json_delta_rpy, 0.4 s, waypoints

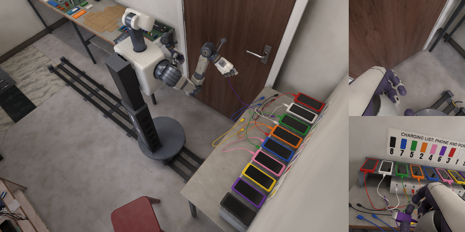R 412 -402 1069, 41 -25 -87, -23 -96 17, 5, tips 19 33 106, 19 59 109, 6 45 62, -10 42 56, -22 42 51. L 365 63 873, -51 -44 -74, -86 21 47, 14, tips 17 -26 106, 17 -67 108, 7 -43 74, -10 -40 66, -21 -39 60. Base. Camera -436 -925 2104, 31 45 -84, 72 -68 -10

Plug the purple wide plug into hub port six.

{"right": {"position": {"x": -9.6, "y": 17.9, "z": -0.3}, "rotation": {"roll": 0.1, "pitch": 0.4, "yaw": -0.2}, "grip": 0.01, "thumb": {"thumb_x": 0.0, "thumb_y": 7.2, "thumb_z": -3.8}, "index": {"index_x": 1.2, "index_y": -8.6, "index_z": -4.9}, "middle": {"middle_x": 0.0, "middle_y": -0.8, "middle_z": 0.5}, "ring": {"ring_x": -0.1, "ring_y": -0.2, "ring_z": 0.3}, "little": {"little_x": 0.5, "little_y": -0.4, "little_z": 0.2}}, "left": {"position": {"x": 0.1, "y": -0.1, "z": 0.5}, "grip": 0.16, "thumb": {"thumb_x": 0.0, "thumb_y": 0.6, "thumb_z": 0.5}, "index": {"index_x": -0.1, "index_y": 0.1, "index_z": 0.0}, "middle": {"middle_x": 0.0, "middle_y": 0.0, "middle_z": 0.1}, "ring": {"ring_x": -0.1, "ring_y": 0.0, "ring_z": 0.1}, "little": {"little_x": 0.6, "little_y": 0.0, "little_z": -0.7}}, "base": {"forward": 0.0, "left": 0.5, "turn_left": 0.0}}
